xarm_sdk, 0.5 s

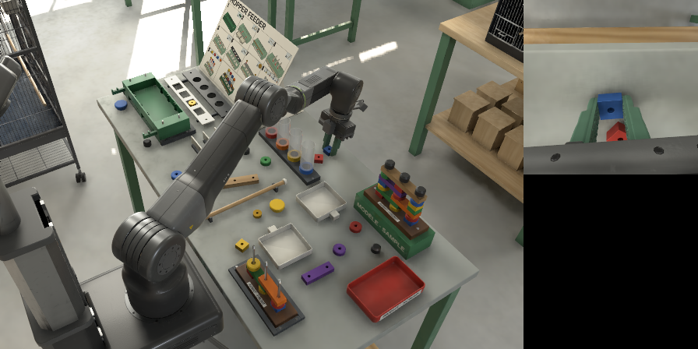R 738 234 15, -17 -2 -98, 10 -99 0, 26. Base. Camera -89 -707 1143, 37 60 -71, 86 -51 1
arm.set_servo_cartesian([737.6, 234.3, 14.7, -179.9, 10.0, 6.0])
arm.set_gripper_position(203)
base.move(0.0, 0.0, 0.0)

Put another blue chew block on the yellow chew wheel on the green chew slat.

arm.set_servo_cartesian([737.6, 234.1, 48.3, -179.8, 9.9, 6.0])
arm.set_gripper_position(11)
